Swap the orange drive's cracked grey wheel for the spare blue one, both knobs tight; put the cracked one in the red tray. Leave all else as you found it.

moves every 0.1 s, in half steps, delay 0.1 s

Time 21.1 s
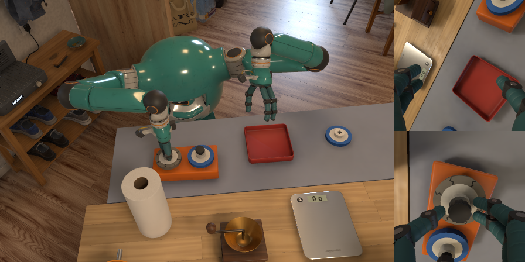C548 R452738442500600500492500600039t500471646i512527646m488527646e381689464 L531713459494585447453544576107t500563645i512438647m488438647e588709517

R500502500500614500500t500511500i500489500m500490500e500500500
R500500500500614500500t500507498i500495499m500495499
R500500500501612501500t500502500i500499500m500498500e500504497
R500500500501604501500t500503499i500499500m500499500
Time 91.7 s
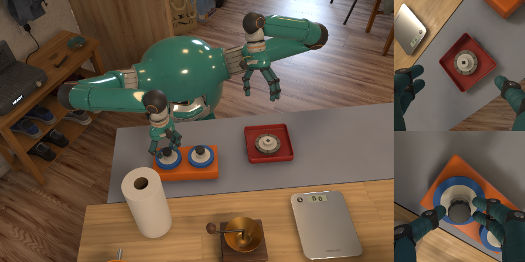C548 R451738442500600500567500574038t500472646i512527647m488527646e381689464 L535711478508588454432539562101t500560645i512442647m488441647e588696533

R500500500500388500500e501516490
R500502500501386499500
R500500500501386499500
R500500500500388500500e501516490
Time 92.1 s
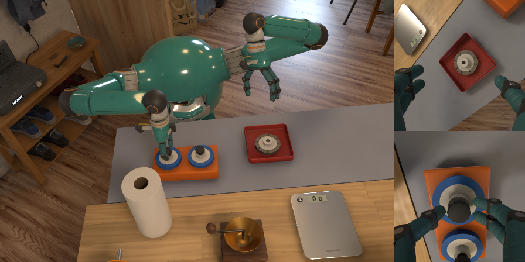C548 R451738442500600500479500598039t500471646i512528647m488528646e381695460 L535711478508588454432539562101t500560645i512442647m488441647e588696533

R500500500500388500500
R500500500500386500500
R500502500501386499500e503516491
R500500500501388499500
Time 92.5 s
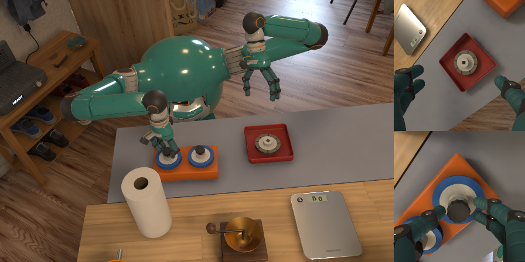C548 R451738442500600500419500559039t500471646i512528647m488528646e382698459 L535711478508588454432539562101t500560645i512442647m488441647e588696533

R500500500499388499500
R500500500499386499500
R501500501500386500500e503516491
R500500500500388500500e500500500
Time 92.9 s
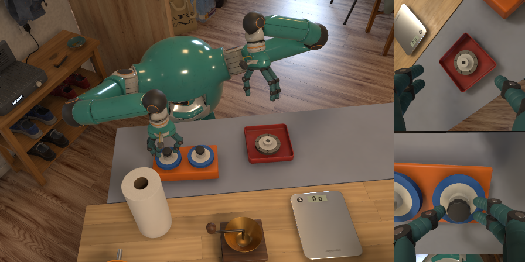C548 R451738442500600500405500470039t500471646i512528647m488528646e382702456 L535711478508588454432539562101t500560645i512442647m488441647e588696533

R500500500501388499500e499498501
R500500500501388499500e501502499
R500500500500386500500e501496501
R500500500500386500500
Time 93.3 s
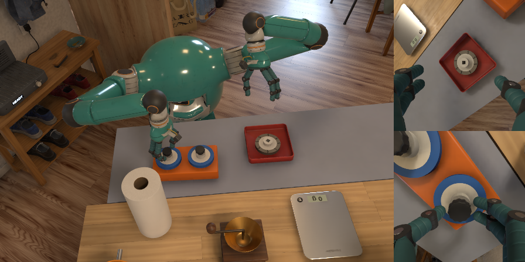C548 R451738442500600500448500414039t500471646i512528647m488528646e382702456 L535711478508588454432539562101t500560645i512442647m488441647e588696533

R500500500500386500500t500505500i500495500m500496500e499498501
R500500500501388499500t500511500i500489500m500489500e499496501
R500500500501388499500t500508498i500494498m500495499e500500500
R500500500500388500500t500503500i500497500m500498500e499498501
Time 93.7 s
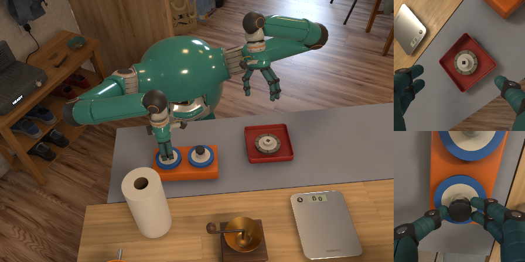C548 R451738442500600500539500408026t500478646i512521647m488521646e382702457 L535711478508588454432539562101t500560645i512442647m488441647e588696533

R499500499499394499500t500505498i500496499m500498499
R499500499500432500500t500515495i500489497m500489497
R500502497500474500500t500525489i500481493m500481494
Rt500528486i500477491m500478492
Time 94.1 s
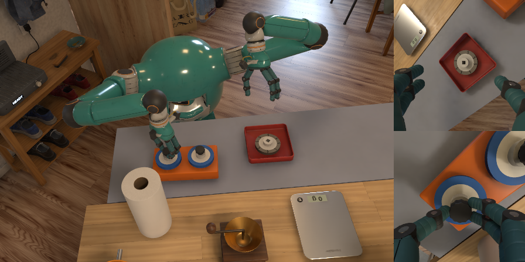C548 R451738442500600500579500438023t500480645i512520646m488520646e382703456 L535711478508588454432539562101t500560645i512442647m488441647e588696533

Ri500479492m500480493
Rt500527487m500481493
Ri500480492
Rt500526488
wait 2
R501500499500520500500e499490504
R501500499500544500500
R501500499500572500500
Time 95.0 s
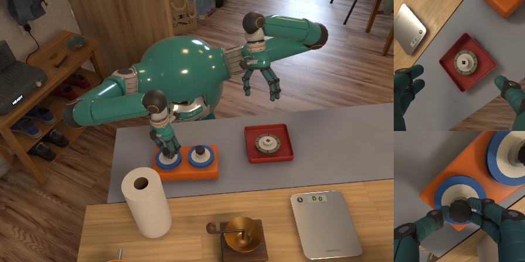C548 R451738442500600500573500432021t500480645i512518646m488519646e382701457 L535710478508588454432539562101t500560645i512442647m488441647e588695533

R500500497500596500500t500525488i500481492m500482493
R500500497500606500500e498480511
R500500497500608500500
R499500499500608500500
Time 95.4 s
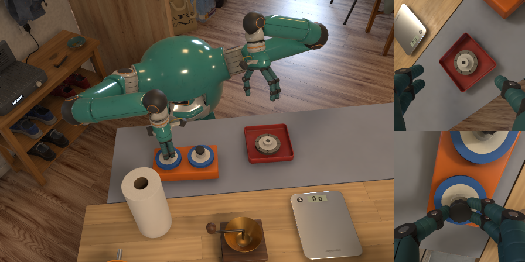C548 R452738442500600500524500403022t500480645i512518646m488519646e382699458 L535711478508588454432539562101t500560645i512442647m488441647e588696533

R499500499499610501500e499480510
R499500499500610503500
R499502499500608500500
R497502497500608500500e496480513
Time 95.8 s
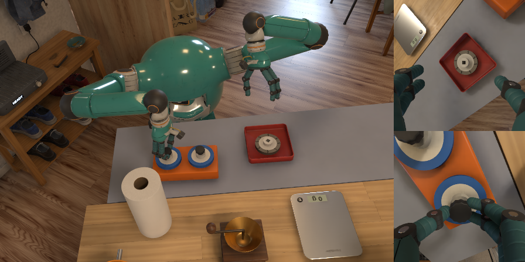C548 R452738442500600500448500415022t500480645i512518646m488519646e382695460 L535711478508588454432539562101t500560645i512442647m488441647e588696533

R496500499500608500500
R497500500499608501500
R497502500500608503500
R497502500501608501500e501480514
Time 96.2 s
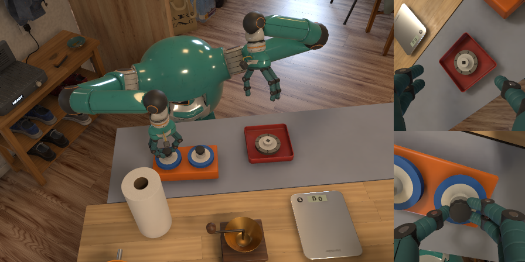C548 R452738442500600500401500486022t500480645i512518646m488519646e381691462 L535711478508588454432539562101t500560645i512442647m488441647e588696533

R497500500500608500500
R497500500499608501500e499494504
R497502500499608501500
R497502500500608500500e500500500
